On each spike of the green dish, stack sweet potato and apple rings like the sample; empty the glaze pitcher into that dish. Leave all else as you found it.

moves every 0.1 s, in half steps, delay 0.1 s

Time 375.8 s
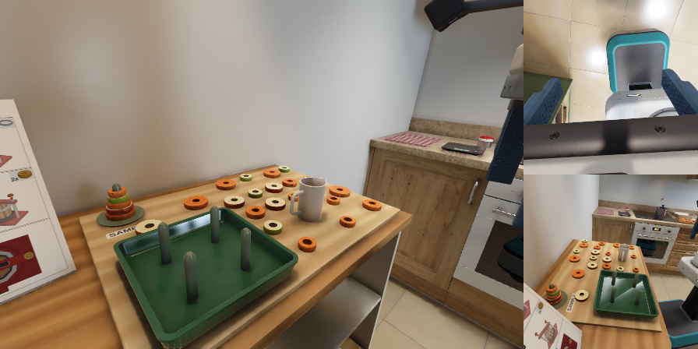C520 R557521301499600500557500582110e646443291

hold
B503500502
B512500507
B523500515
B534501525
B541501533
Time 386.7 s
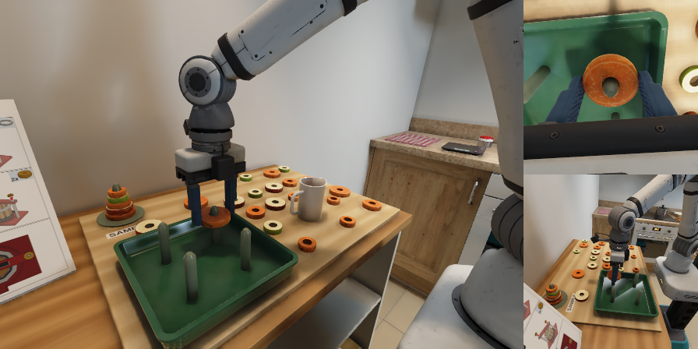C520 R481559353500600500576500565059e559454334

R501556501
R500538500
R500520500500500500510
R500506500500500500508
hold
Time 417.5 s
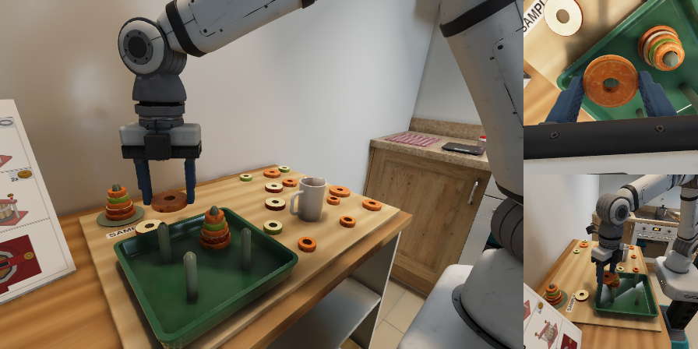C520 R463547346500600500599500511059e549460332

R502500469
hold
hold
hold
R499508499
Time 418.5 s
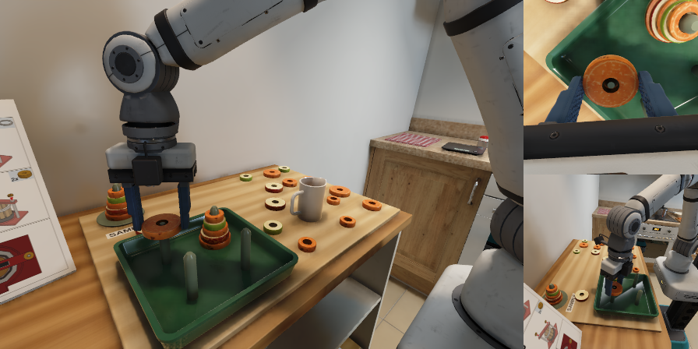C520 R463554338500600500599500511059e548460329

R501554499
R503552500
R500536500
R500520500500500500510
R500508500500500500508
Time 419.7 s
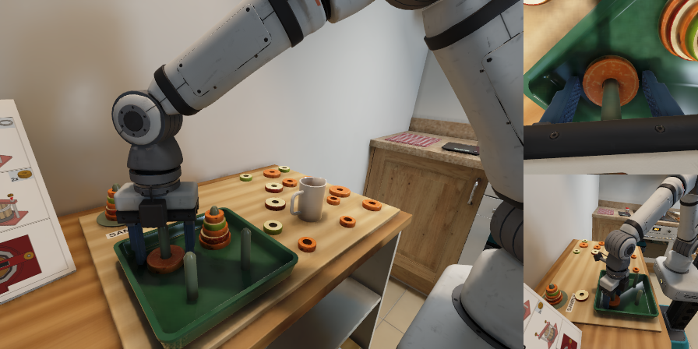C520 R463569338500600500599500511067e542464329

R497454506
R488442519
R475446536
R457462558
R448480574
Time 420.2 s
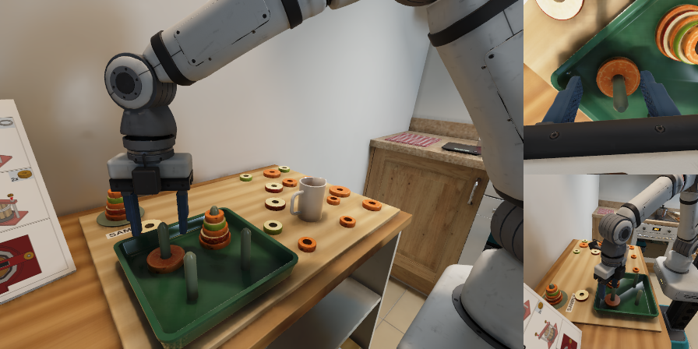C520 R460557344500600500599500511063e544463331

R445508580
R448528577
R460538558
R473536538
R487522518
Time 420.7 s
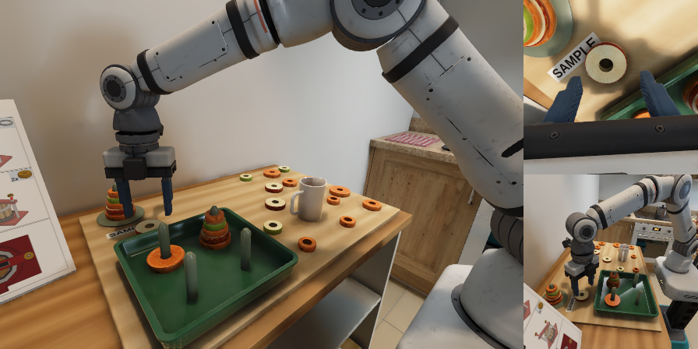C520 R447561362500600500599500511063e533475340

hold
hold
hold
hold
R501512499
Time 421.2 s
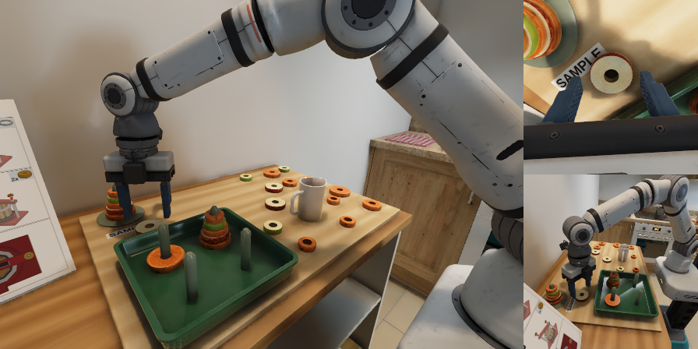C520 R446563364500600500599500511063e531477341

R501526496
R501532496
R501530499
R503518500
hold
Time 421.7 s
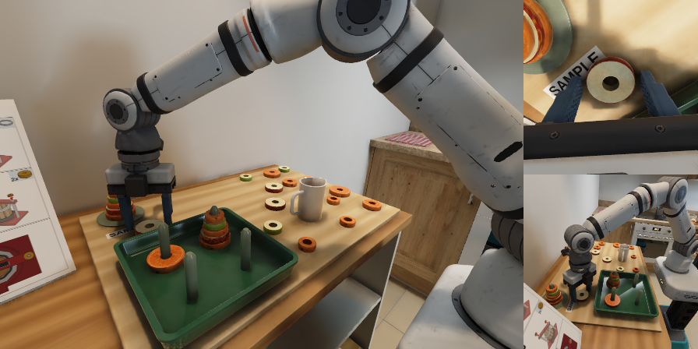C520 R446570363500600500599500511063e530478341

hold
R500500500500500500487
hold
hold
hold
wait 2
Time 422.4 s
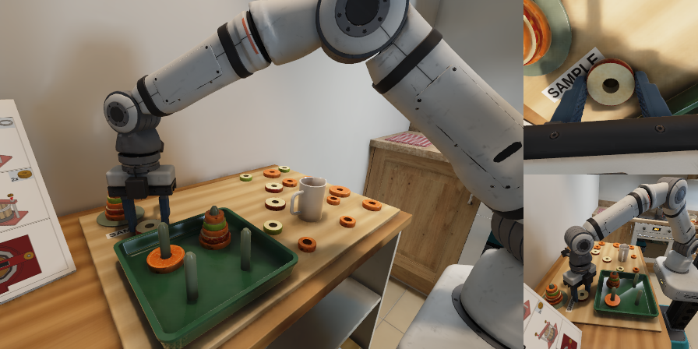C520 R446570363500600500599500511051e529479341

R501476499
R504452493
R513430480
R524420465500502500500
R537422448500504500500
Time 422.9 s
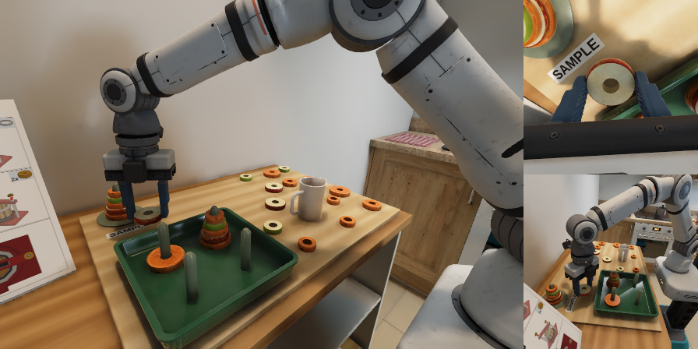C520 R448559360500600500599500511051e533475340

R546432436500506500500
R552454426500506500500
R554474424500506500500
R544490437
R529498456500504497500
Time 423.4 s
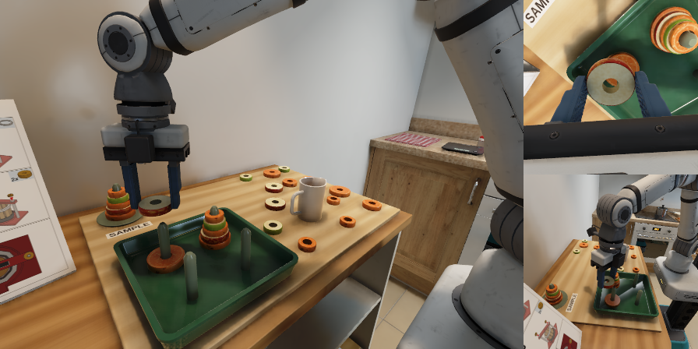C520 R461547342499600500600501506051e547461331

R515502478
hold
R501500499
R500500500
R500502500
R500510500
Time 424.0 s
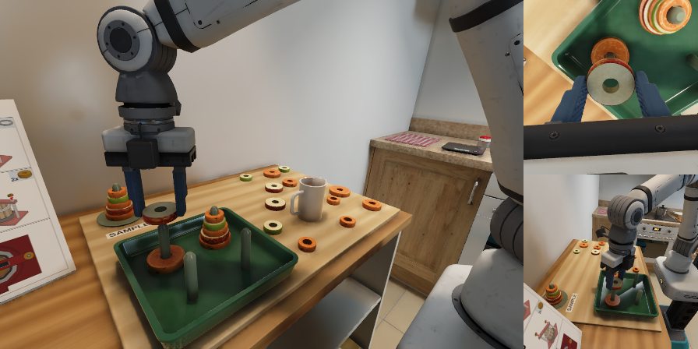C520 R464547338500600500600500505051e550459328

R500522500
R500542500
R501560501
R500568500
R500564500
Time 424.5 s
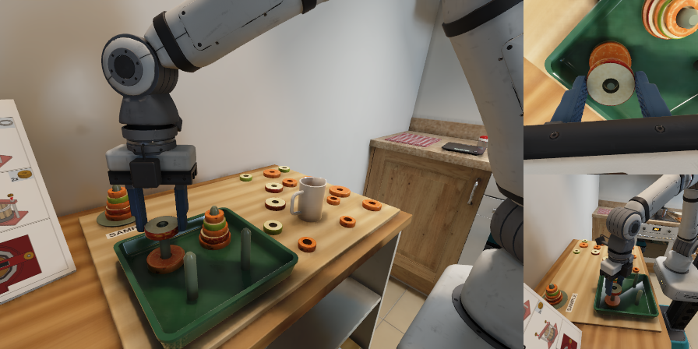C520 R464556338501600500600499505051e547461329

R500544500
R500522500500500503509
hold
R500500500500500500500
R500500500
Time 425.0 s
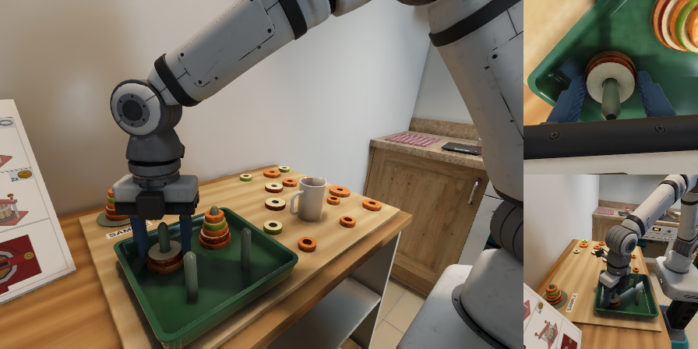C520 R463565338499600500600501505060e544463329

hold
hold
hold
R501474501500500500497
R503448506
R512420516
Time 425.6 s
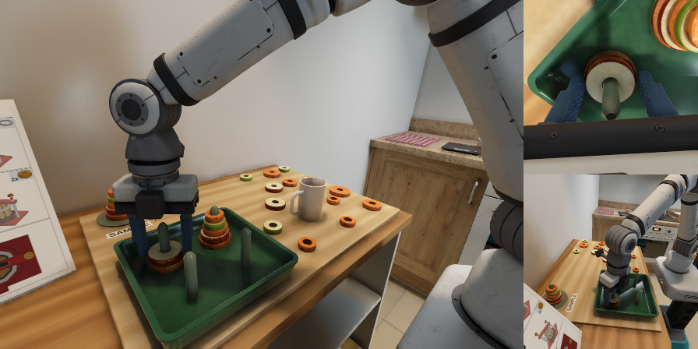C520 R463564338500600500600500505059e544463329

R520408532
R533412552500502500500
R544426568
R554448580500502500500
R559468587500502500500
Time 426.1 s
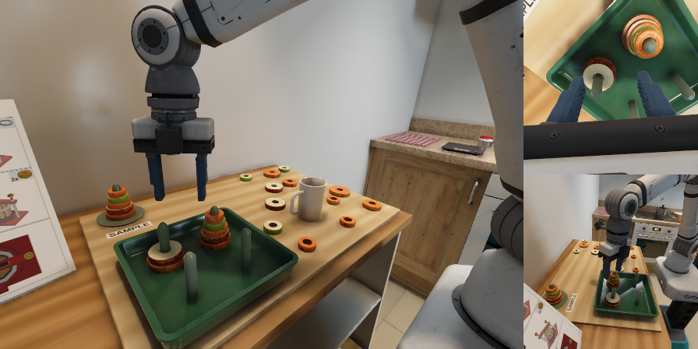C520 R470543349500600500600500504057e556456332

R562490592
R562508592501502499500
R560524591501504499500
R559534590
R559536590500502500500
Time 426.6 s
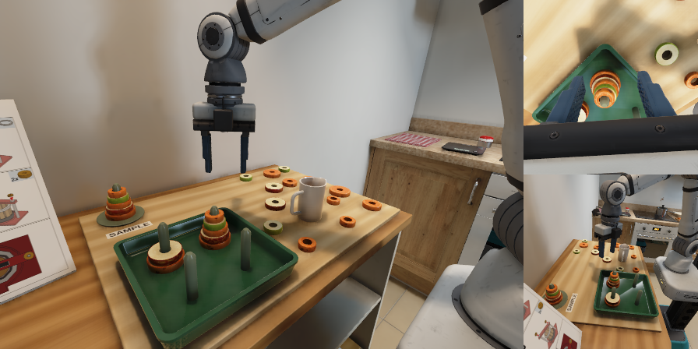C520 R487541372500600500600500502057e566452338

R559536590500502500500
R562534589500504500500
R562532589
R560530591501502499500
R560528591501502499500
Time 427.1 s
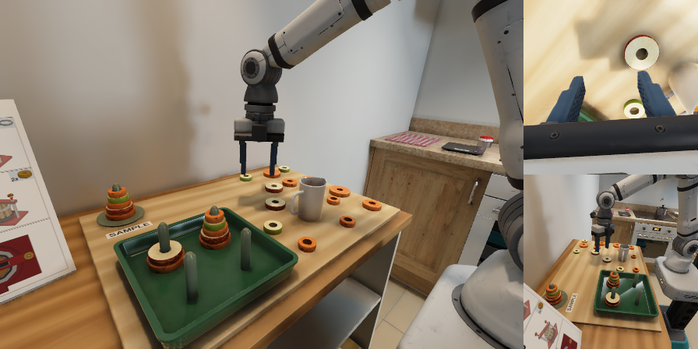C520 R503551396499600499600501499057e570452347

R560526591
R563526591501502501500
R562528589501504501500
R557530585
R547528570501502499500
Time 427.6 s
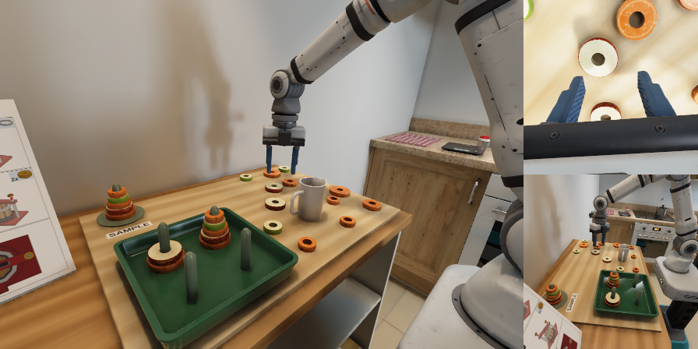C520 R519558420499600500600501497057e572455359

R535524551
R518512528
hold
hold
hold
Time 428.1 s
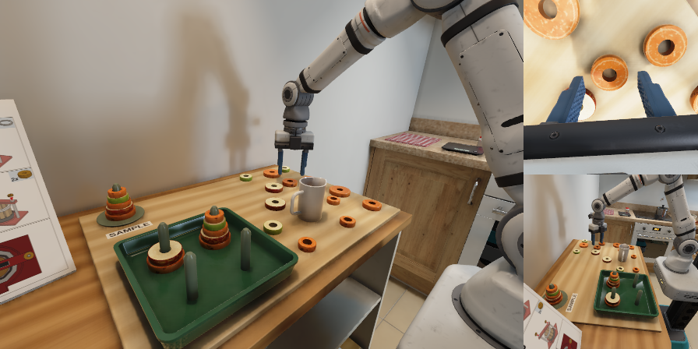C520 R527563431500600500600500496057e573459366

hold
hold
R499514499
R498528496
R500536497
R500532500
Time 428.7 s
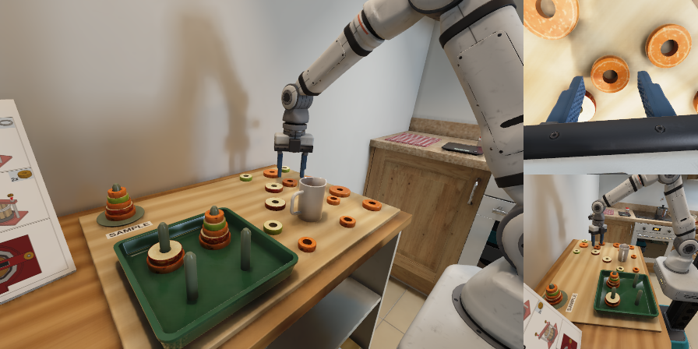C520 R527566431500600500600500496057e572459367

R500520500
hold
hold
R501498499500500500486
hold
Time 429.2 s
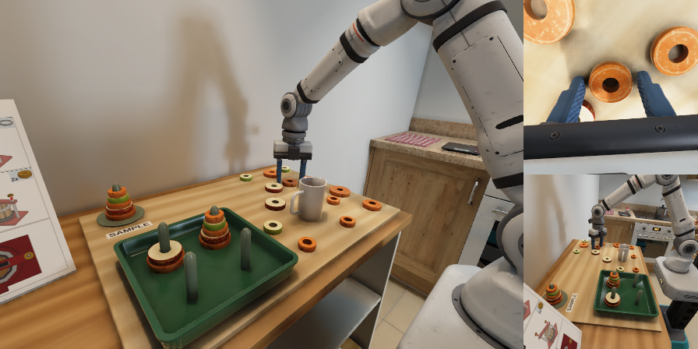C520 R527570431500600500600500496057e571461368

hold
hold
hold
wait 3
R497480497
R493458490
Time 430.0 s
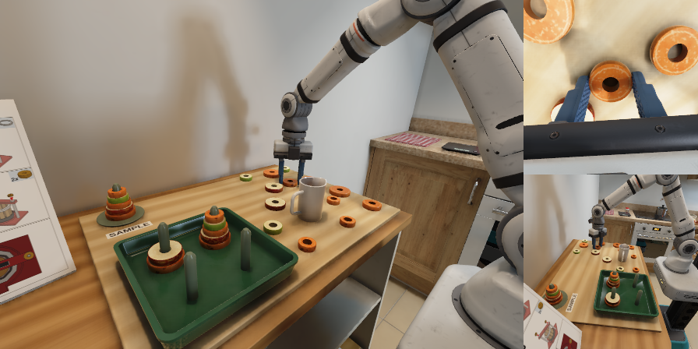C520 R527570431500600500600500496046e571461368

R479436470
R465426449
R452432428
R446448417
R440466409
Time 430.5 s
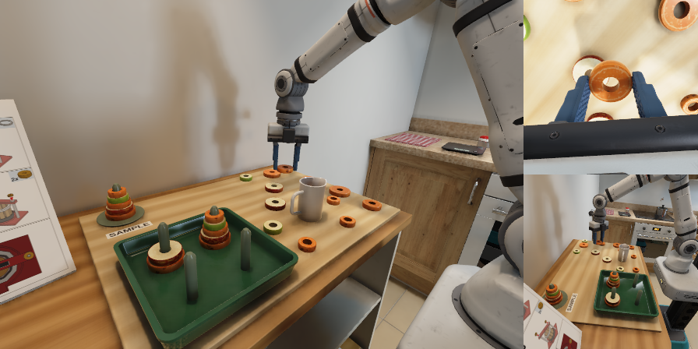C520 R520555421500600501600500496046e573455358

R437478406
R437488404
R435490405
R435492405
R437494404
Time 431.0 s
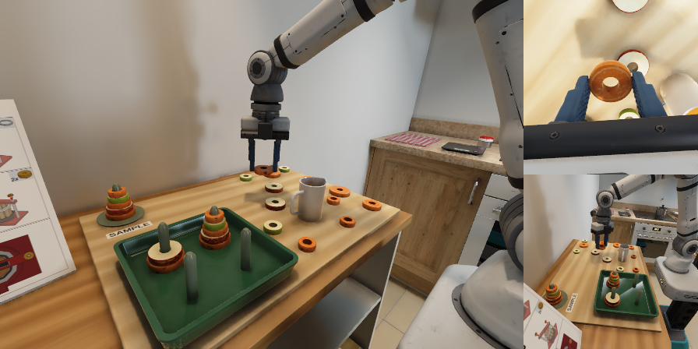C520 R503549396500600501600500496046e570452347

R437494404
R437494404
R435494405
R435494405
R437494404
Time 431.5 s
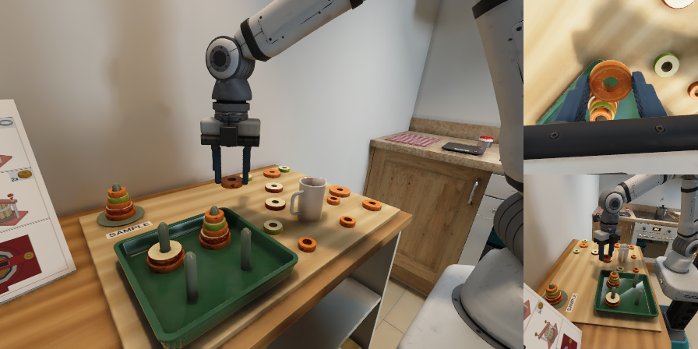C520 R486547371500600501600500496046e564453339

R437496404
R435498405
R438500408499500499500
R450502424
R464504445
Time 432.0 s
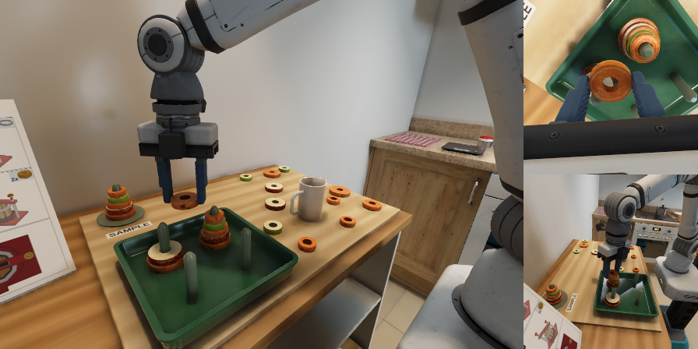C520 R469546346500600500600500496045e554457331

R480502471
R494500489
hold
hold
R500508500
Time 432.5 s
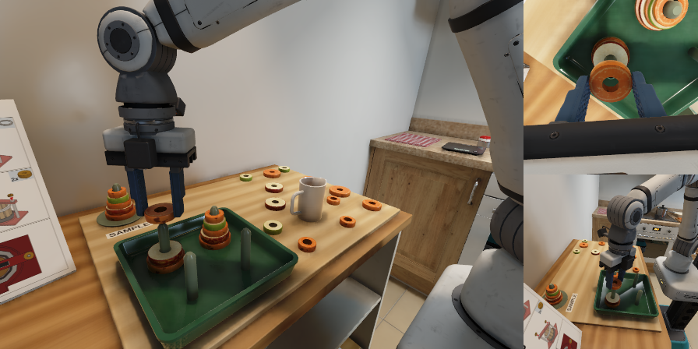C520 R464547338500600500600500496045e550459328

R500520500
R500538500
R501550501
R501556501
R500552500
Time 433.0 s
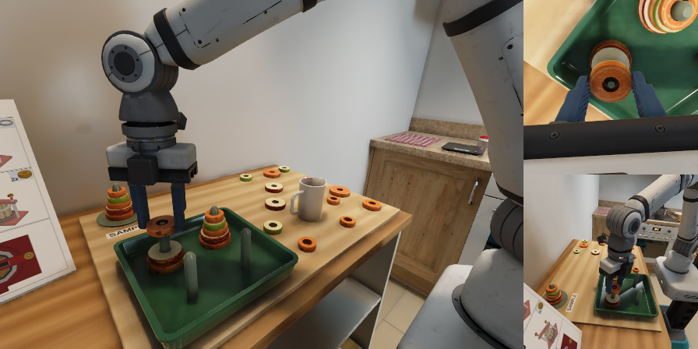C520 R463554338500600500600500496045e548461329

R501536499
R500518500501500501509
R500506500
R501502499500500500500
R500500500
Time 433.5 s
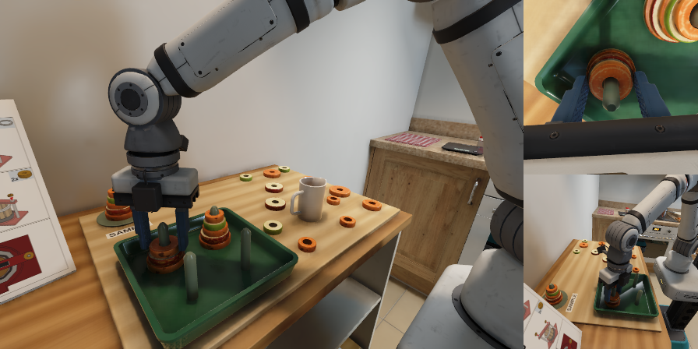C520 R463562338500600500600500496054e545462329

hold
hold
hold
R502478504500500500496
R503456511
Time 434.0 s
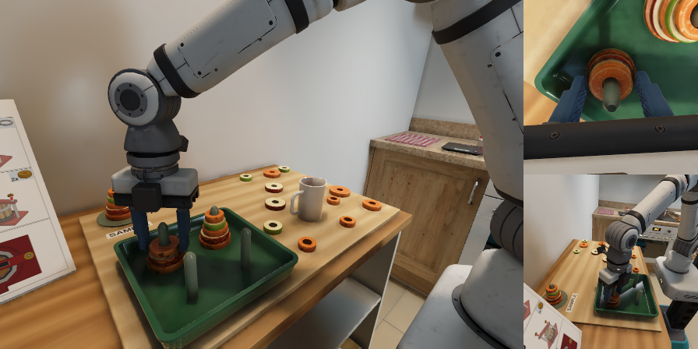C520 R463562338500600500600500496054e545463329

R510438534
R517434562
R523442584
R527460595
R527482601
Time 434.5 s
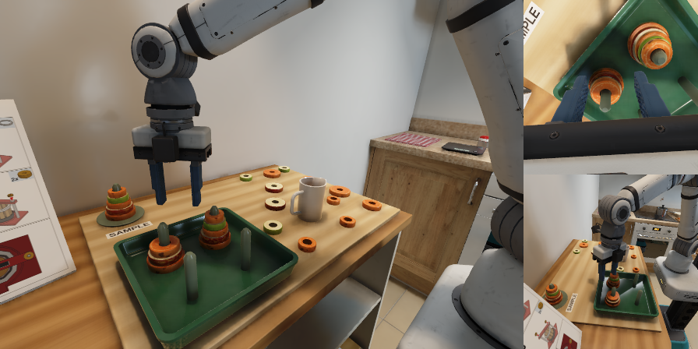C520 R468547353500600500600500496050e552458333

R527502604
R528516605
R530524604
R528526602
R528524602
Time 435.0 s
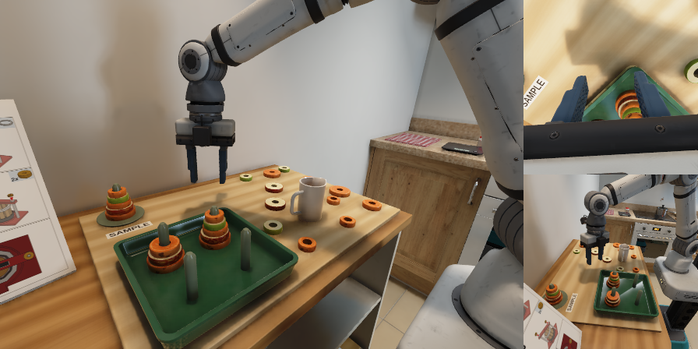C520 R475550380500600500600500496050e554459343

R528522602
R530520604
R528518605
R530518604
R528520602
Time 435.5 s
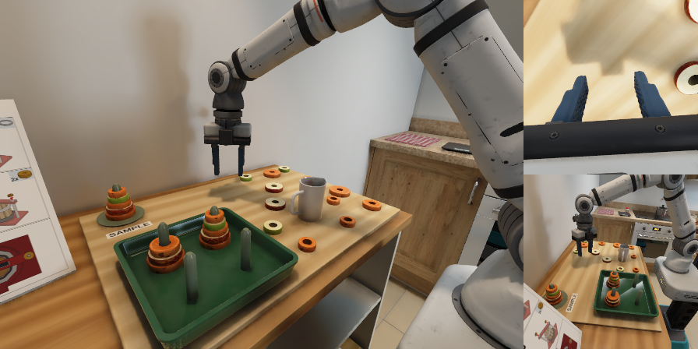C520 R483555407500600500600500496050e553464356

R528520602
R528522602
R528522597
R522520580
R515516557
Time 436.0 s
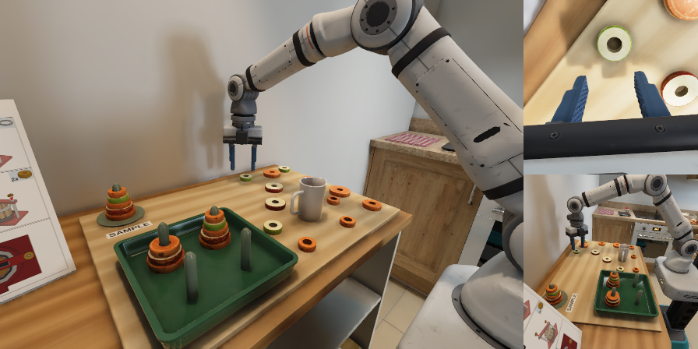C520 R491561434500600500600500496050e553472371

R508508529
R505502510
hold
hold
R499514499
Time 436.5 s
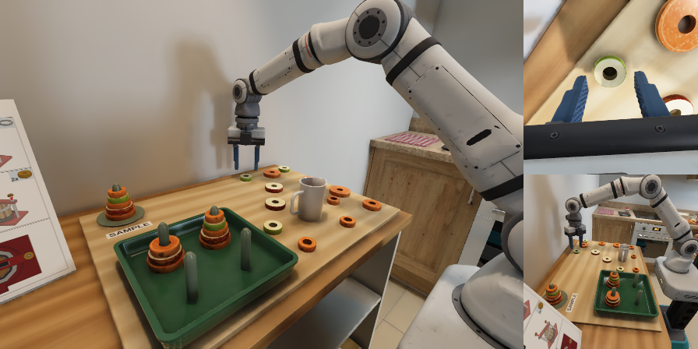C520 R492562439500600500600500496050e552476376

R499528499
R500536500
R501534499
R501520499
hold
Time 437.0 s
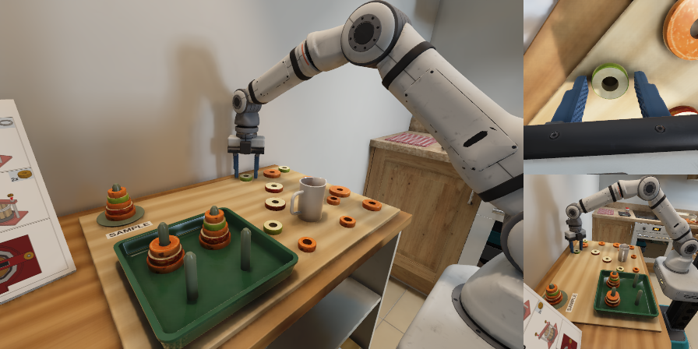C520 R492570439500600500600500496050e551478377

R500500500499500501500
R500498500499500501487
hold
hold
hold
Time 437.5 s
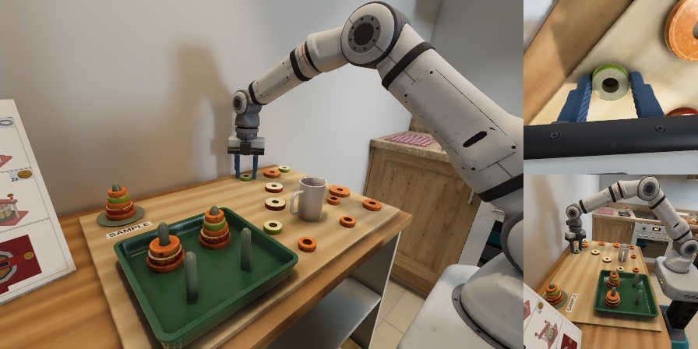C520 R492570439500600500600500496040e551478377

hold
hold
R498482496
R497462489
R492442468
R485434445
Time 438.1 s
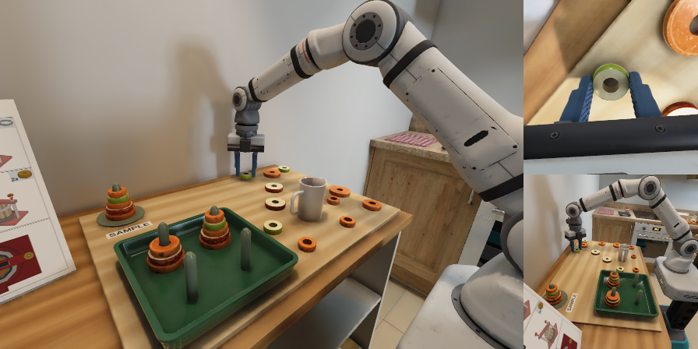C520 R492566438500600500600500496039e552476376

R478440423
R475454409
R473470399
R472482395
R472490395
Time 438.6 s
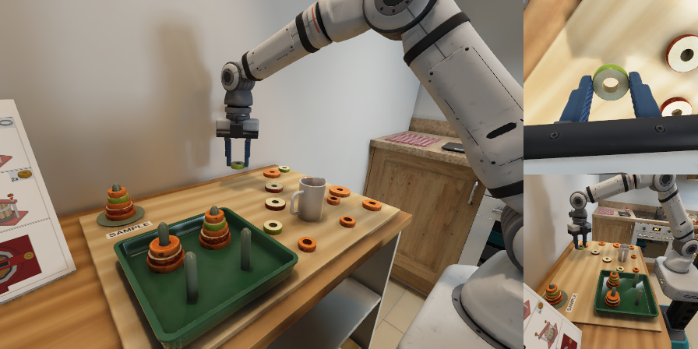C520 R486553418500600500600500496039e554466363

R472494395
R472494395
R472492395
R472490395
R472488395500500500500
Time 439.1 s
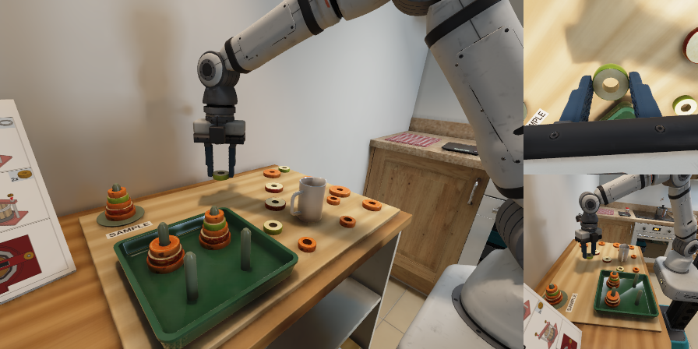C520 R478551390500600500600500496039e554460349

R472488395
R470486396
R472486398
R473488396
R472492395
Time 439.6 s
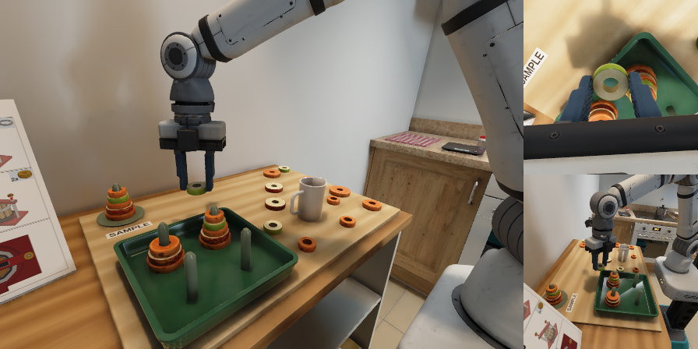C520 R470548363500600501600500496039e553458337

R473496399
R478500417
R483500441
R490500469
hold
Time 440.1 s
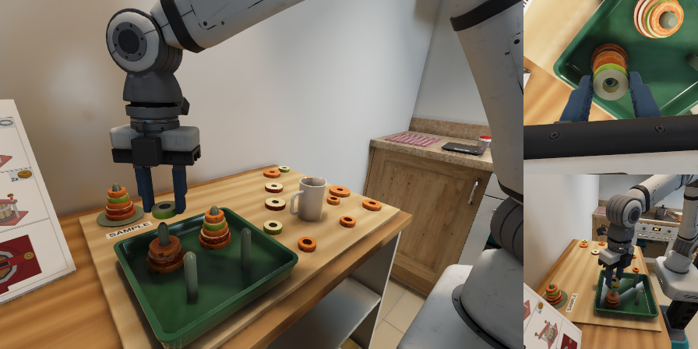C520 R464547339500600500600500496039e550459329

hold
hold
hold
R500510500
R501522501
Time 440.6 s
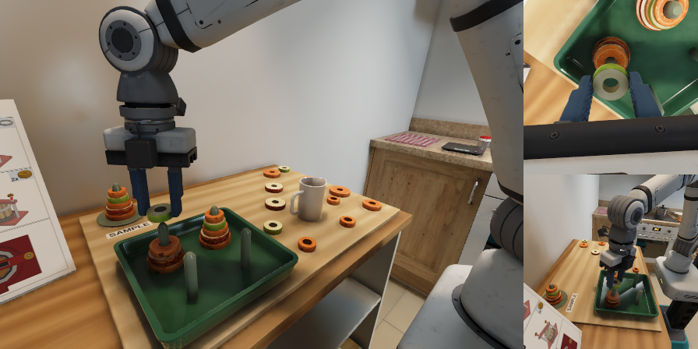C520 R463547338499600500600501496039e550459328

R501532501
R500538500
R500540500
R500540500
R501528501
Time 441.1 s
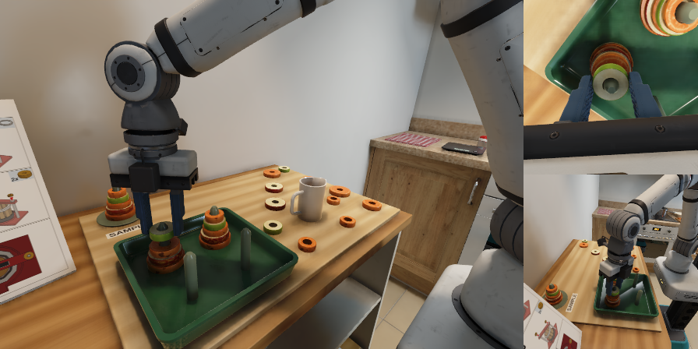C520 R463556338500600500600500496039e547461329

R500516500500500500509
hold
hold
hold
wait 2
R501476501500500500497
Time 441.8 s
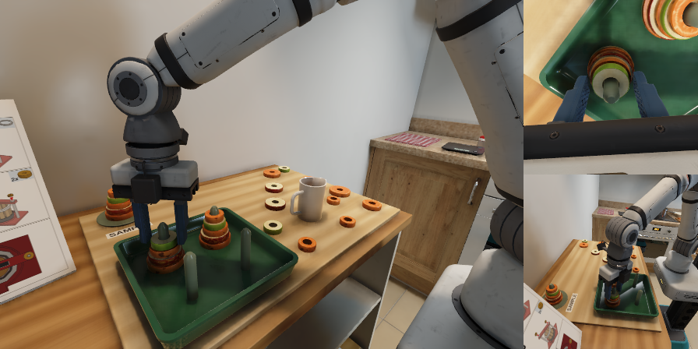C520 R463559338500600500600500496048e546462329

R507450504
R523428516
R541422529
R560430544
R574446555
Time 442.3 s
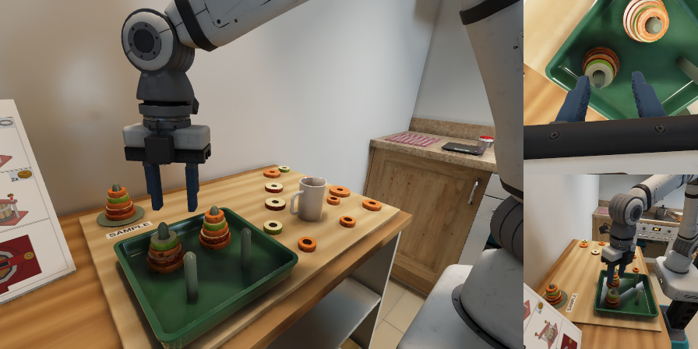C520 R470545343499600500600501496045e554457329

R585464562
R589476566
R590486567
R590492567
R592498566
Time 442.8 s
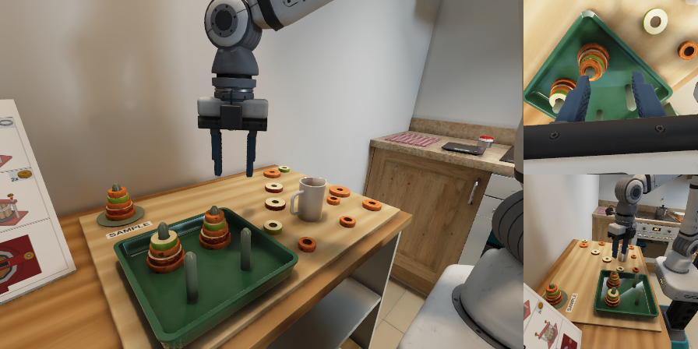C520 R493537359499600500600501496045e573448332

R592502566
R590504567
R590506567
R592508568
R592510566
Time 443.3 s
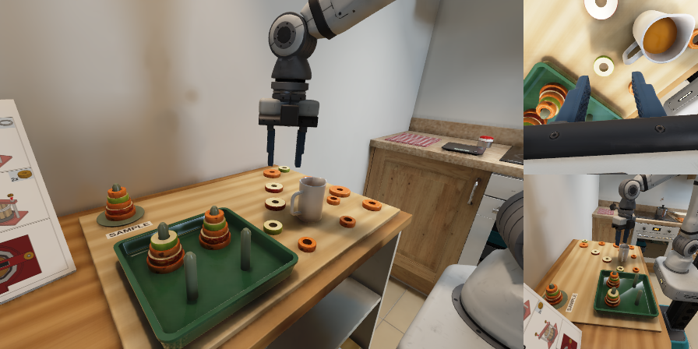C520 R517538376499600500600501496045e588445332

R590516567
R589524566
R586538563
R579552559
R569568552
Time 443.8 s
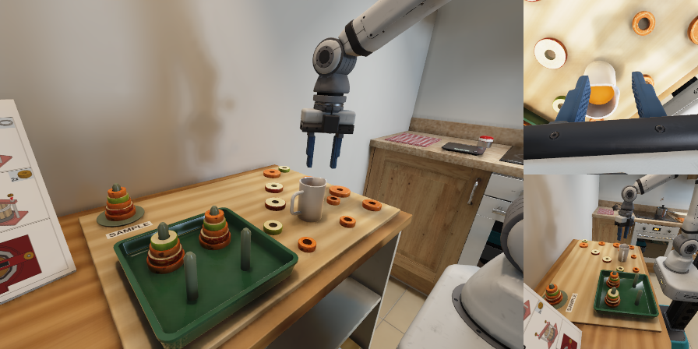C520 R541545393499600500600501496045e595444332

R557580544
R541574529
R525558517
R512532508
hold
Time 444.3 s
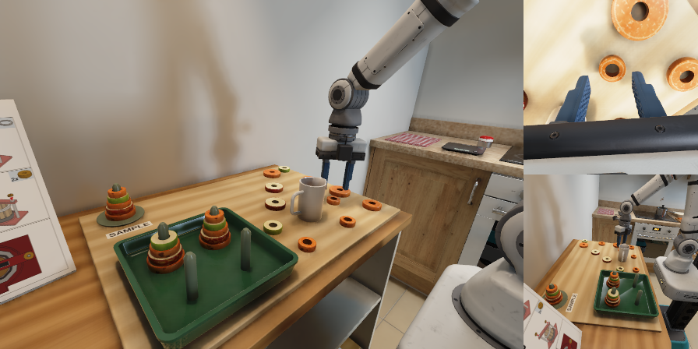C520 R552562401500600500600500496045e591446341

hold
R500500500
R500502500
R500514500
R500528497
R500536497
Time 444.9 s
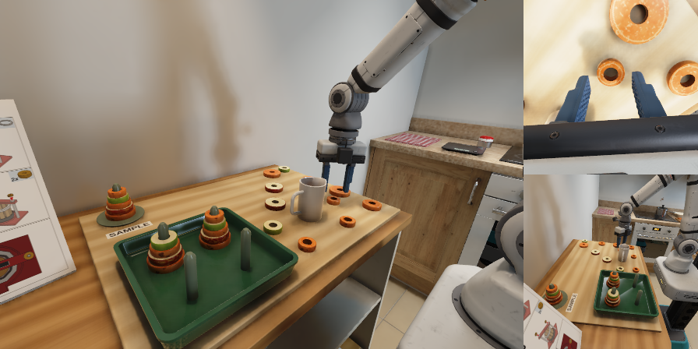C520 R552564401500600500600500496045e591446342

R501534499
R500520500
R500506500
hold
R500500500500500500486
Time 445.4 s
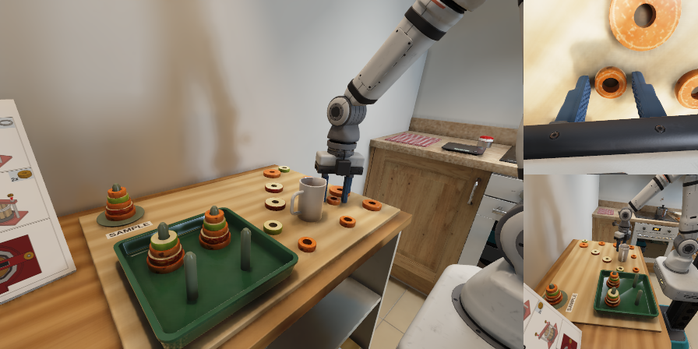C520 R552571401500600500600500496045e588447346

hold
hold
hold
hold
hold
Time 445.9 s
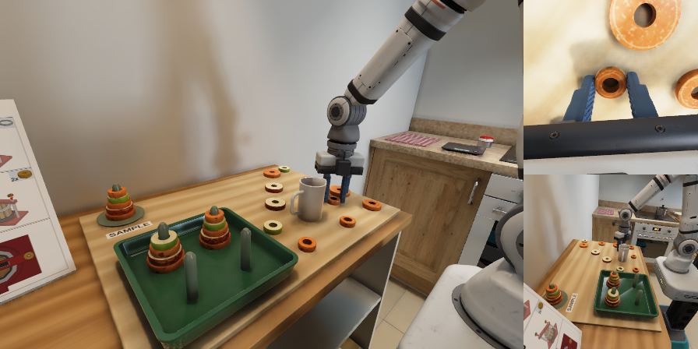C520 R552571401500600500600500496034e588447346

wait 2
R500476500
R497448497
R490422491
R478410482
R459408473
